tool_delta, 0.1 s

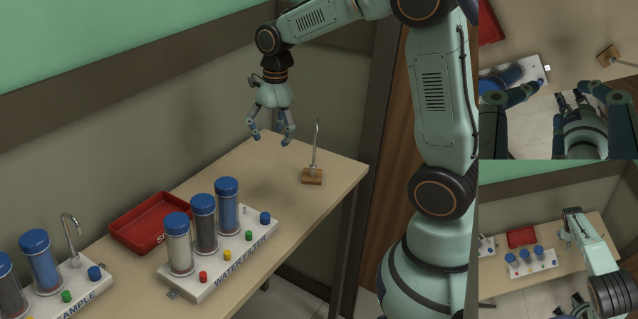R 75 560 987, -1 100 -1, 99 1 11, 66, tips 0 -41 146, 36 20 147, -36 21 147. Base. Camera 1619, -1 54 84, 100 2 0

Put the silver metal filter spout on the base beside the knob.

R535541497499500515501t500499500i500500500m500500500 B500500500
